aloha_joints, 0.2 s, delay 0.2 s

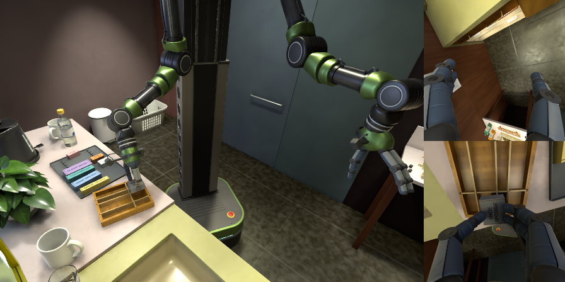R joints 53 -16 88 42 -62 95, 294 -397 93, -1 0 -100, -97 -25 1, 27, tips 0 -23 145, 12 21 146, -12 21 146. L joints 0 37 56 0 -104 0, 727 221 305, 48 0 -88, -88 0 -48, 126, tips 0 75 145, 12 -74 147, -12 -74 147. Torso joints 821. Base. Camera 1002 -383 711, -78 32 -54, 35 94 6
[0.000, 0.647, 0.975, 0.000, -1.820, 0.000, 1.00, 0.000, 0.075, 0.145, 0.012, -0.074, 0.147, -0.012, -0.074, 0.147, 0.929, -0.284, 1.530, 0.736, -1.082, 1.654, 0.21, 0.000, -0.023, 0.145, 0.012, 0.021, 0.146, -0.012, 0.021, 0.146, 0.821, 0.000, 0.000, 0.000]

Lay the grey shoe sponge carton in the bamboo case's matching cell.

[0.000, 0.646, 0.976, 0.000, -1.820, 0.000, 1.00, 0.000, 0.075, 0.145, 0.012, -0.074, 0.147, -0.012, -0.074, 0.147, 0.864, -0.264, 1.459, 0.755, -0.969, 1.691, 0.10, 0.000, -0.015, 0.143, 0.012, 0.015, 0.144, -0.012, 0.015, 0.145, 0.821, 0.000, 0.000, 0.000]
